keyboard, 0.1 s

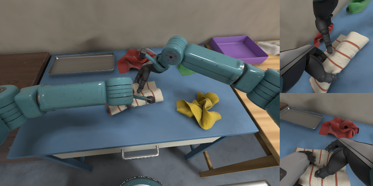R -6 442 361, -47 78 -41, -8 42 90, 80, tips 15 -1 125, 21 94 126, 4 95 125. L -46 463 304, 0 100 0, 10 0 -100, 47, tips 16 -7 124, 21 -70 125, 4 -70 127. Base. Head -6 54. Camera 1261, 0 81 58, 100 0 0

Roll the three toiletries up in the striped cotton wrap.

R> d3 r8 w1 i1 x14 thumb 0 -1 0 index 0 2 0 middle 0 2 0 L> x15
